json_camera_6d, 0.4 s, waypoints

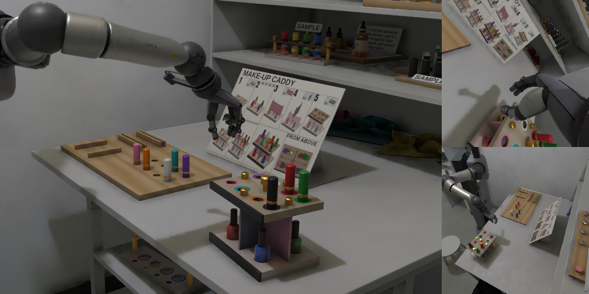R 6 -31 1274, 0 96 29, 82 -16 55, 32, tips 12 17 104, 20 61 106, 5 62 105, -8 34 55. Base. Camera 1327, 2 -96 -30
{"arm": {"position": [0.006, -0.031, 1.274], "rotation": [-0.576, -0.239, 0.782, 0.817, -0.164, 0.552], "gripper": 0.032, "thumb": [0.012, 0.017, 0.104], "index": [0.020, 0.061, 0.106], "middle": [0.005, 0.062, 0.105], "ring": [-0.008, 0.034, 0.055]}, "base": [0.000, 0.000, 0.000]}

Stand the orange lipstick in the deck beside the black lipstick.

{"arm": {"position": [-0.079, -0.045, 1.421], "rotation": [-0.854, -0.166, 0.494, 0.521, -0.246, 0.817], "gripper": 0.032, "thumb": [0.012, 0.017, 0.104], "index": [0.020, 0.062, 0.106], "middle": [0.006, 0.061, 0.105], "ring": [-0.008, 0.034, 0.055]}, "base": [0.000, 0.000, 0.000]}
